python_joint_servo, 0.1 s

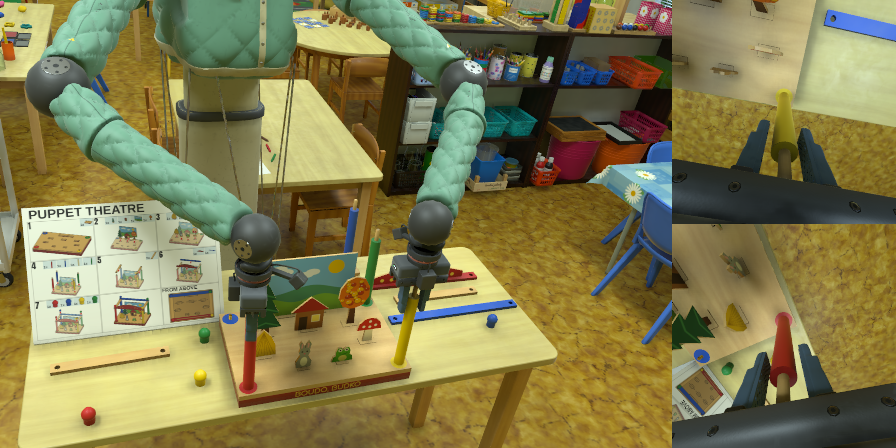R joints 71 27 -91 68 -103 75 -34, 930 -152 199, 0 0 -100, 97 -23 0, 34. L joints 69 29 -87 66 75 -76 34, 943 193 201, 0 0 -100, 8 100 0, 34. Torso joints 912. Camera 1790 -391 1006, -77 35 -53, 35 93 11
right.servo_j([1.235, 0.469, -1.584, 1.192, -1.803, 1.301, -0.585])
right.gripper.move(0.034)
left.servo_j([1.203, 0.498, -1.510, 1.159, 1.310, -1.329, 0.601])
left.gripper.move(0.034)
torso.move(0.912)

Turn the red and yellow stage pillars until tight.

right.servo_j([1.250, 0.469, -1.611, 1.191, -1.783, 1.288, -1.081])
left.servo_j([1.188, 0.497, -1.483, 1.157, 1.293, -1.342, 1.083])
